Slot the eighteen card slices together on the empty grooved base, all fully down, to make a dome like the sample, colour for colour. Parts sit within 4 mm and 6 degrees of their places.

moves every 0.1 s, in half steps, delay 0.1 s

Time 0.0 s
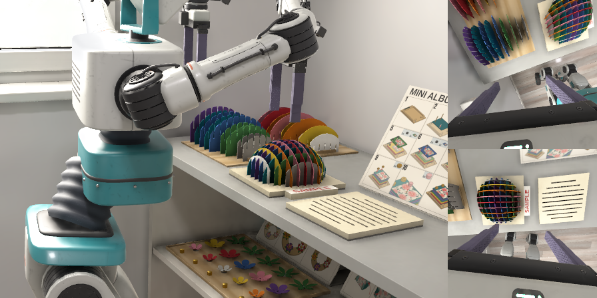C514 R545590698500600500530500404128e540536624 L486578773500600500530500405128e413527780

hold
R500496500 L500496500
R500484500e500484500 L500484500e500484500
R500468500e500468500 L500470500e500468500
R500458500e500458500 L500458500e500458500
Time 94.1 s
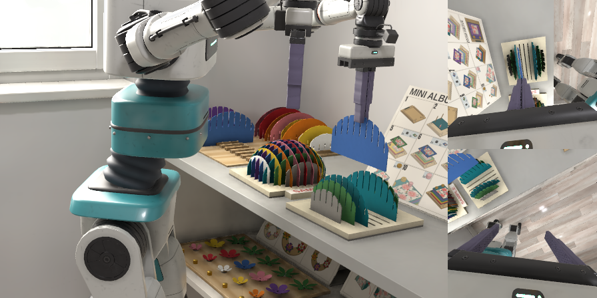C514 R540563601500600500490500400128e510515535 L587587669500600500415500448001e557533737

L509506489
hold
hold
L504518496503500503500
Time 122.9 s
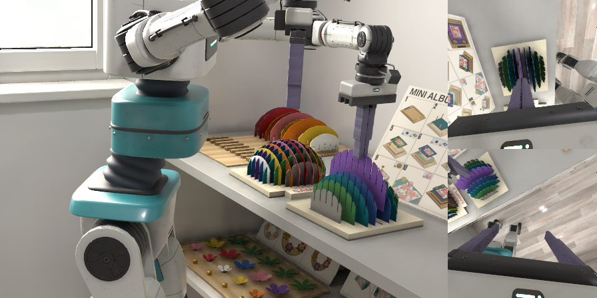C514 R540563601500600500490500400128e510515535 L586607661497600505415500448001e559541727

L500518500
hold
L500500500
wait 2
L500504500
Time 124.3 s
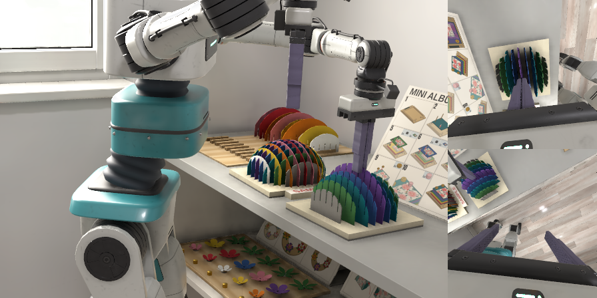C514 R540563601500600500490500400128e510515535 L586614661497600505415500448001e559545727

L497512503493500496500
L497512503
L498510504494500497500
L500506503
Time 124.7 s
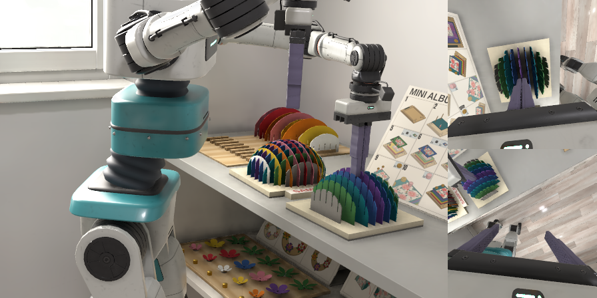C514 R540563601500600500490500400128e510515535 L585616662500600501414500448001e558547731

hold
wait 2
L500500500500500500511
hold
hold
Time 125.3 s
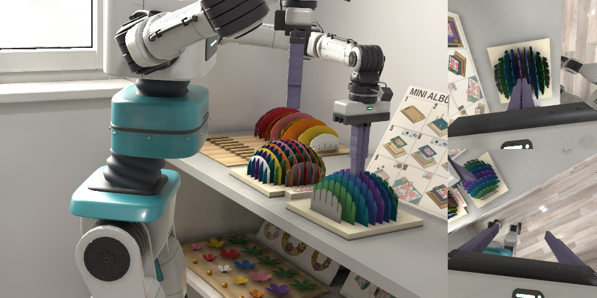C514 R540563601500600500490500400128e510515535 L585617662500600500415500448001e558548732

hold
hold
hold
hold
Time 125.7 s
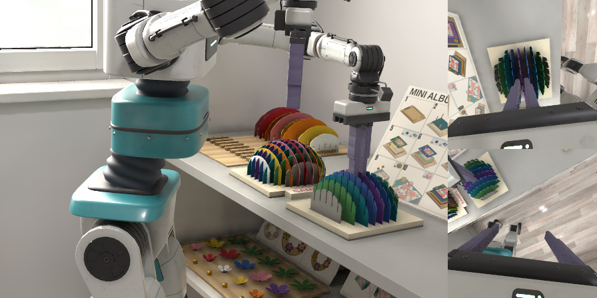C514 R540563601500600500490500400128e510515535 L585617662500600500415500448012e558548732

hold
L499474501
L497448508500500500509
L492442535500498500500
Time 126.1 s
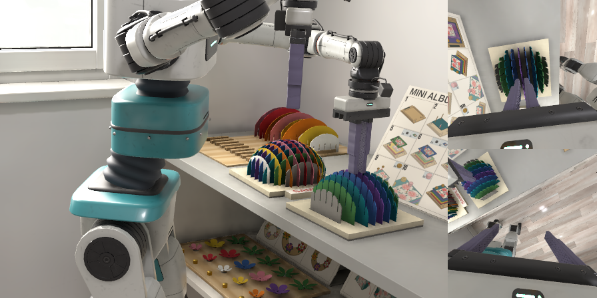C514 R540563601500600500490500400128e510515535 L585613663500600500415500448012e558547733

L485454563500494500500e485474560
L480472584500486500500e475484578
Re503504500 L476490597501478501500e465494588
L474500601500474503500e456502591
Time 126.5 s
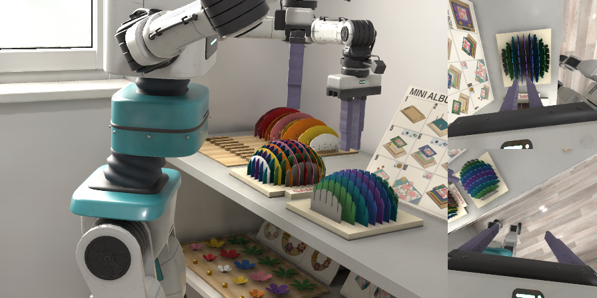C514 R540563601500600500490500400128e510515535 L581604678501600500419501441021e554542745

L474502601500472503500e449498589
L474502601501470501500
L474500601501470501500
L474500601501470501500
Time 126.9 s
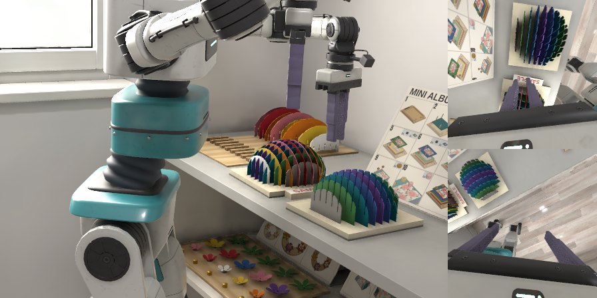C514 R540563601500600500490500400128e510516535 L576604700501600500434500425021e543542765

L474500601501470501500
L467500599500470500500
L460500595500472500500
L452500592501472501500
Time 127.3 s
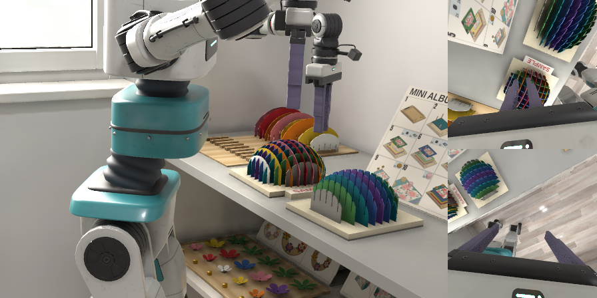C514 R540563601500600500490500400128e510516535 L569604723501600499453500412021e526541782

L443502589501470501500
L435502583501470501500
L430500577500472503500
L426500570500472503500
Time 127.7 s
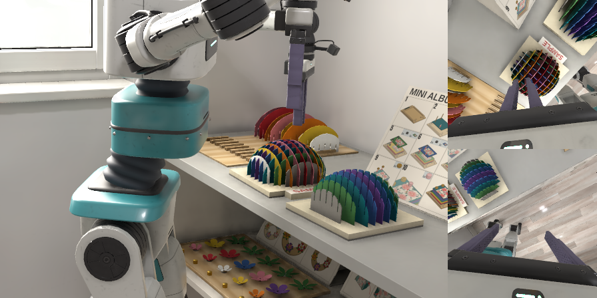C514 R540563601500600500490500400128e510516535 L556604742501600500474500403021e503540792

L421500568501470501500
L420500567501470501500e377490503
L419500562500472500500e377496489
L419500560500476500500
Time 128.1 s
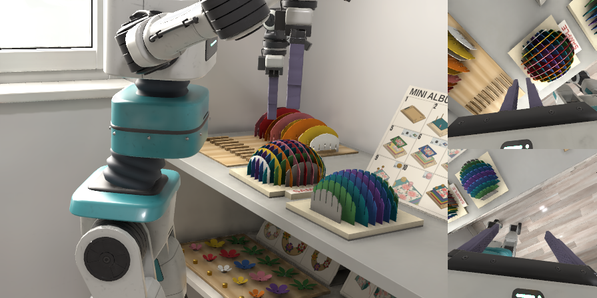C514 R540563601500600500490500400128e510516535 L539604758501600500497500400021e476537795

L422502557501480501500
L439502543500488503500
L459500530
L480500516
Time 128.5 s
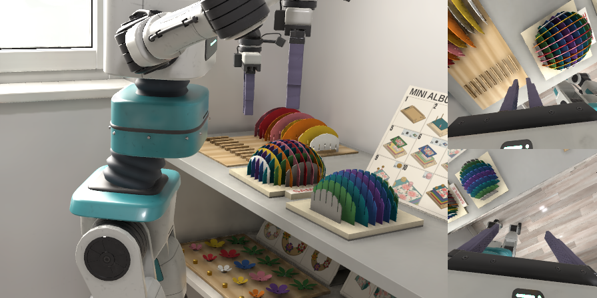C514 R540563601500600500490500400128e510516535 L524604768501600499509499400021e452535789

L494500505501500501500
hold
hold
hold
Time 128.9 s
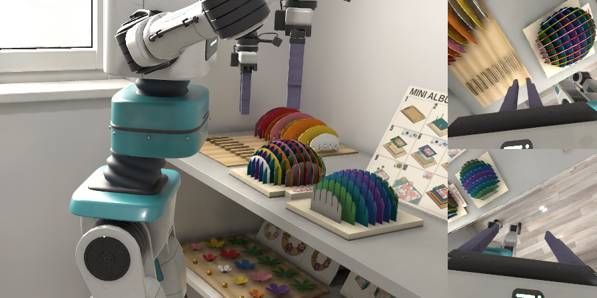C514 R540563601500600500490500400128e510516535 L522604770500600500509500400021e449535788

B500500495
B500500487
B500500477
R499500499 L501500499 B500500468
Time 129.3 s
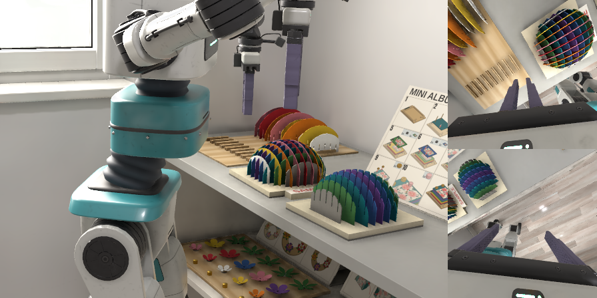C514 R539563599500600500487500401128e508516534 L525604768500600500506500400021e451535788

B500500460
L501500499 B500500452
B500500445
B500500438
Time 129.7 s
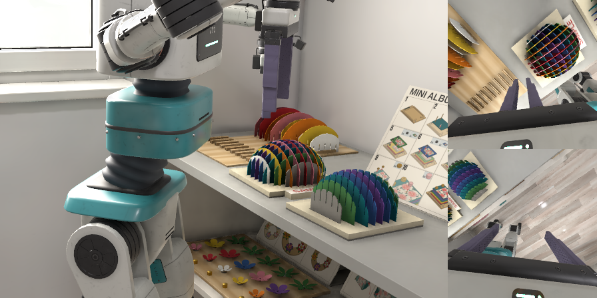C514 R530563589500600500474500403128e492516530 L539605759500600500493500400021e467535789

R499500499 B500500433
B500500428
L501500499 B500500425
B500500423
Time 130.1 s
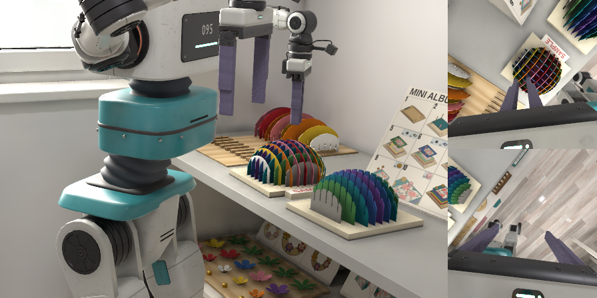C514 R513563577500600500454500411128e465516527 L559605740500600500472500404021e494535785

B500500422
B500500421
B500500422
B500500425
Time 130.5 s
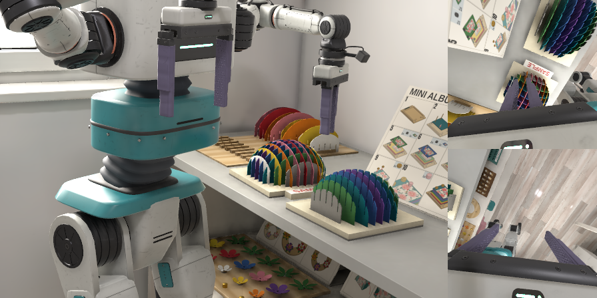C514 R492563567500600500434500425128e433516530 L576605714500600500449500414021e524535774

B500500428
B500500432
B500500438
L499500501 B500500444
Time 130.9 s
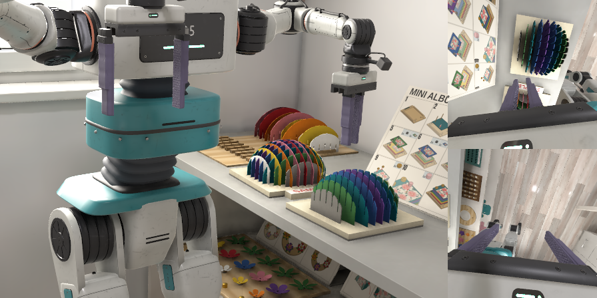C514 R471563563500600500419500441128e404516540 L585605688500600500432500427021e549535757

B500500451
B500500459
B500500467
R501500499 L501500501 B500500476
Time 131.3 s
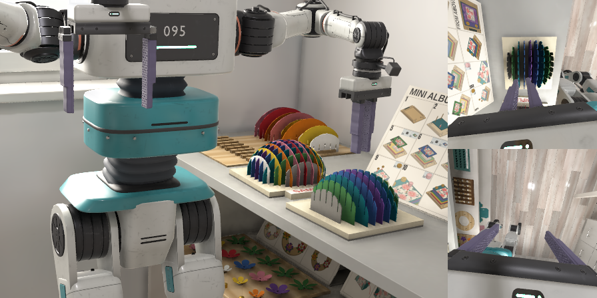C514 R457563563500600500412500453128e387516551 L588605671500600500422500438021e562535743

B500500485
R503500500 L500500503 B499500495
B493500506
B481500517
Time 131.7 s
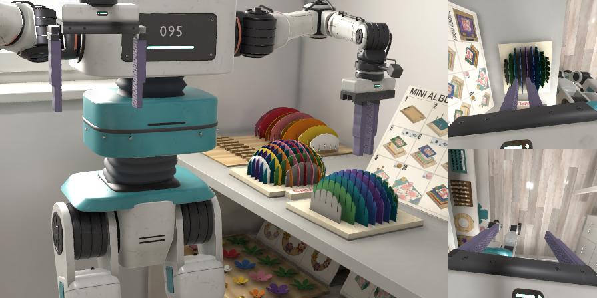C514 R454563563500600500410500457128e382516555 L588605667500600500420500440021e566535738

B467499528
B455498538
R498498504 L498498504 B447498545
B442498550
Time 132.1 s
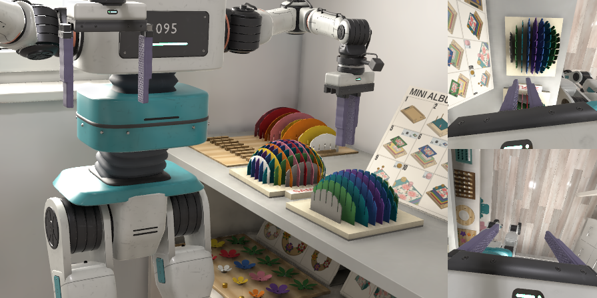C514 R456563577500600500415500448128e384516560 L579605693500600500426500433021e553535758

B441497551
L499500501 B443497549
B448498544
B457498537
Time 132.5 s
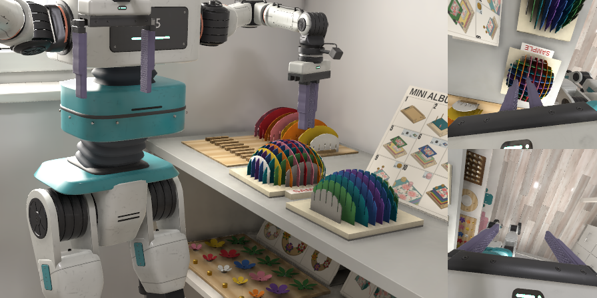C514 R455563600500600500424500435128e388516572 L559604734500600500437500422021e523535794

B469499528
L502500496 B482500517
R502502496 L503500494
hold
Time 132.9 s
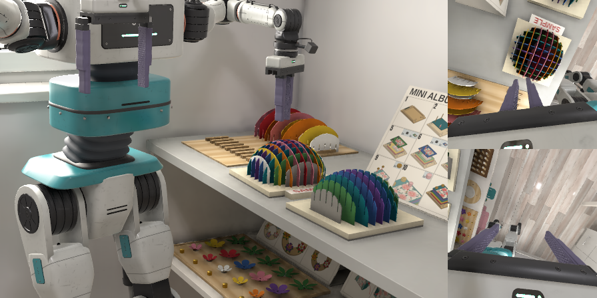C514 R454563610500600500429500430128e389516579 L548604751500600499443500418021e503535812

hold
hold
hold
hold
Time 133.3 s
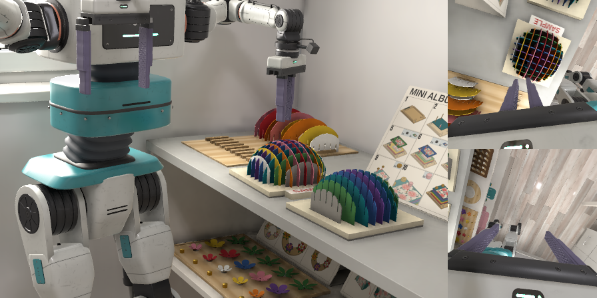C514 R454563609500600500428500430128e389516578 L549604750500600500443500418021e504535811

hold
L502500528500496500500
L505500561500492500500
L507500587500482500500
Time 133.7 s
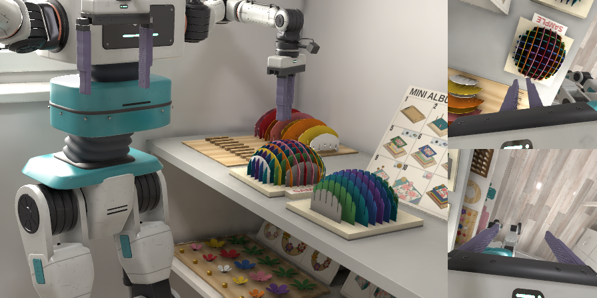C514 R454563609500600500428500430128e389516578 L549604755500600500445500417021e502534812

L508500599500472500500e430502508
L509500604500466500500e438502504
L509500604500464500500e446498501
L509500604501464499500e460502499
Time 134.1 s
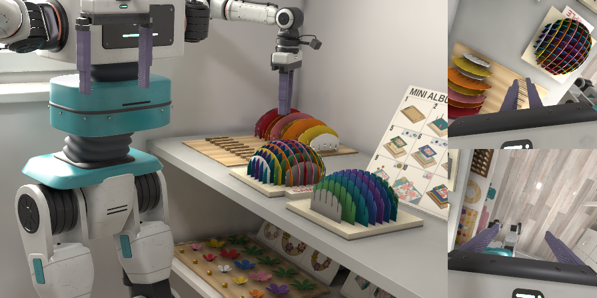C514 R454563609500600500428500430128e389516578 L551604777500600499464499407021e487534814

L508500602503464500500
L508502602503464500500
L509502604501464499500
L509504604501464499500
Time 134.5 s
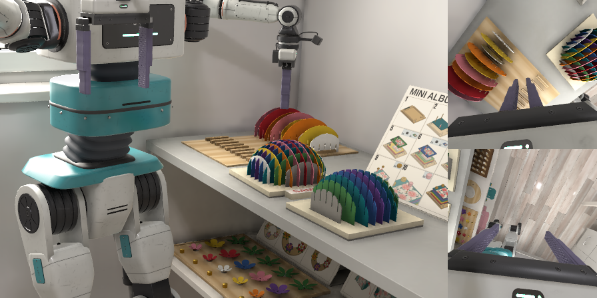C514 R454563609500600500428500430128e389516578 L553605800500600499492499400021e480534814

L509504604501464501500e503504500
L509506604501464501500e516508502
L511506602501464499500e518510502
L509508601501464499500
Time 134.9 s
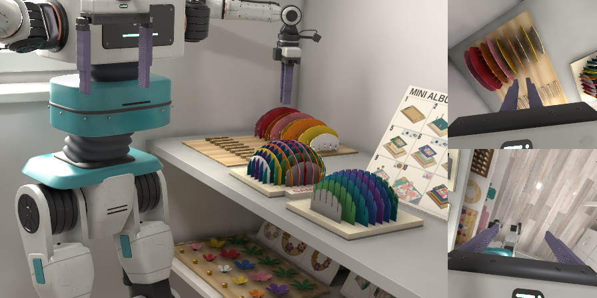C514 R454563609500600500429500430128e389516578 L555605823500600499520499402021e480535814

L509508601503464500500
L512508601503468500500
L511510597503474500500
L507508575503484500500
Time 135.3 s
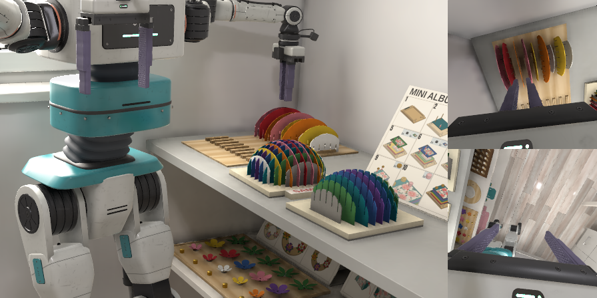C514 R454563609500600500428500430128e389516578 L557607845500600499544499410021e488536814

L505504550
L506502524501498499500
L504500507
L503500500503500500500
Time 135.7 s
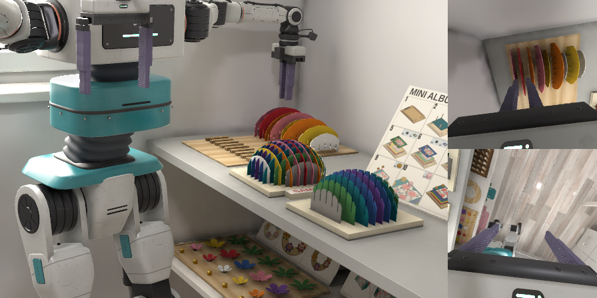C514 R454563609500600500428500430128e389516578 L558608855500600499549499413021e496537813

hold
L500500500
L500504500
L501524499
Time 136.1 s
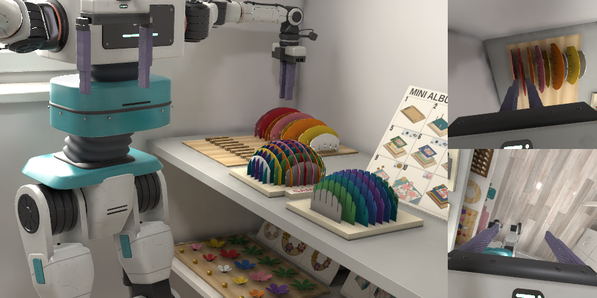C514 R454563609500600500428500430128e389516578 L558608855500600500549500413021e496537813

L503546500
L503546500
L501534501
L500518500
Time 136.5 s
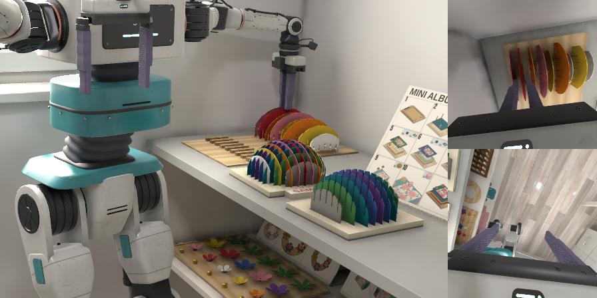C514 R454563609500600500429500430128e389516578 L558617855500600500549500413021e496541813

hold
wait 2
L500500500500500500479
hold
hold
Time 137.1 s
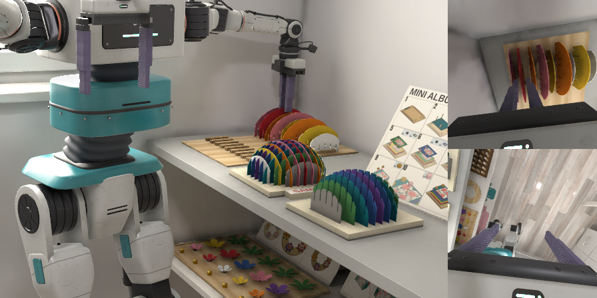C514 R454563609500600500428500430128e389516578 L558618855500600500549500413021e497542813

hold
hold
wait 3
L500470500
L500438500
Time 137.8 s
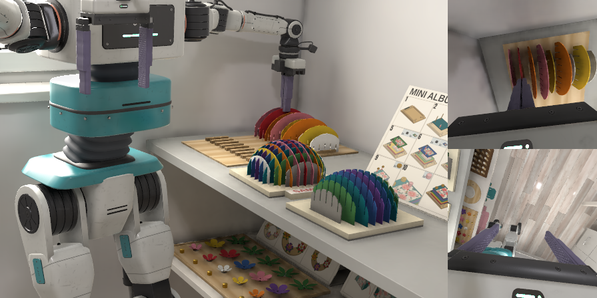C514 R454563609500600500428500430128e389516578 L558618855500600500549500413002e497542813

L497414500
L499402501
L500396500
L500398497
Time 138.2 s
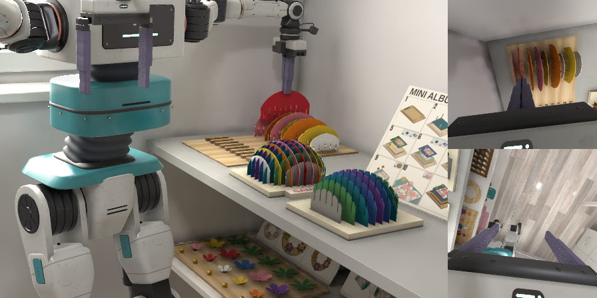C514 R454563609500600500428500430128e389516579 L558601855500600500549500413002e496534813

L502406487
L504418472
L507440444
L513460417
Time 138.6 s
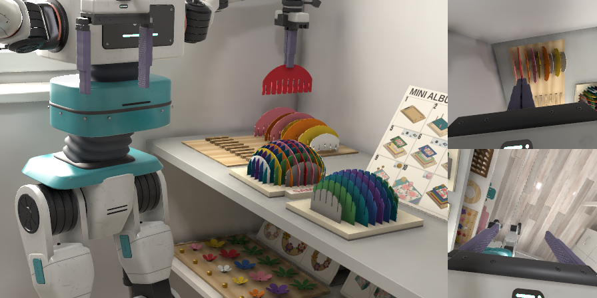C514 R454563609500600500428500430128e389516579 L559580852500600500549500413002e496525812

L513478403e472484499
L515490396
L516498394
L516500394
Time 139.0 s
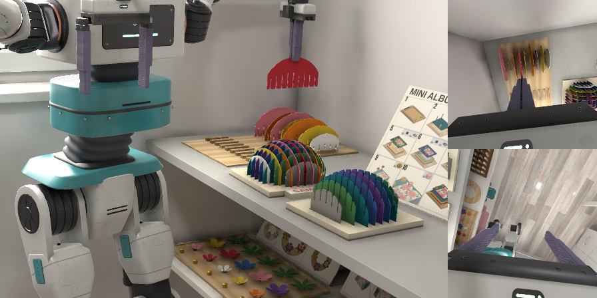C514 R454563609500600500428500430128e389516579 L562574831500600501549501413002e490521812

L515502393497498500500
L515504393
L516506394
L516506394
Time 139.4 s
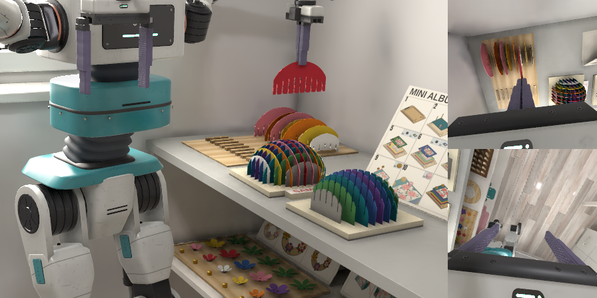C514 R454563609500600500428500430128e389516579 L565574808500600501550501413002e491520812

L516508394
L516508394
L516510394
L515510396
